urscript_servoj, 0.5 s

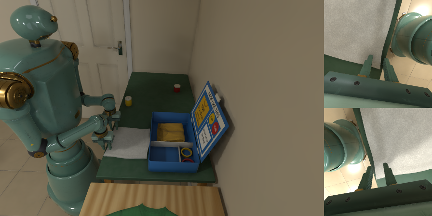R joints 1 -1 -27 115 129 133 67, 322 -91 789, 8 5 -100, 100 0 8, 28. L joints 1 -1 -28 114 129 133 68, 322 83 790, 8 -6 -100, -100 0 -8, 28. Torso joints 357. Base. Camera 615 -762 1597, 2 80 -59, 100 2 5
servoj([0.0113, -0.0111, -0.4732, 2.0028, 2.2467, 2.3156, 1.1758]) # right
rq_move(190) # right
servoj([0.0219, -0.0168, -0.4924, 1.9928, 2.2486, 2.3173, 1.1873]) # left
rq_move(190) # left
set_torso([0.357])
set_base([0.000, 0.000, 0.0000])

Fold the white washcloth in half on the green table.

servoj([-0.0045, -0.0303, -0.4510, 1.9697, 2.2713, 2.2470, 1.1917]) # right
servoj([0.0078, -0.0375, -0.4691, 1.9561, 2.2735, 2.2465, 1.2036]) # left
